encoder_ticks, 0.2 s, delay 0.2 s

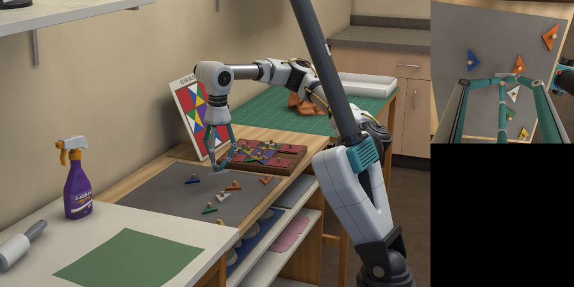R joints 138 30 -93 96 -70 96 82, 581 -27 844, 1 0 -100, -97 25 -1, 7, tips 0 -10 199, 8 5 199, -8 5 199. Torso joints 72. Base. Camera -508 1644 1590, 52 -79 -32, -84 -55 0
3623,2384,991,3142,1255,3141,2978,7,0,-10,199,8,5,199,-8,5,199,72,0,0,2048

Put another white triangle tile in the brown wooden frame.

3647,2558,961,3201,1246,3173,3170,0,0,3,195,-8,-5,192,8,-5,192,72,0,0,2048
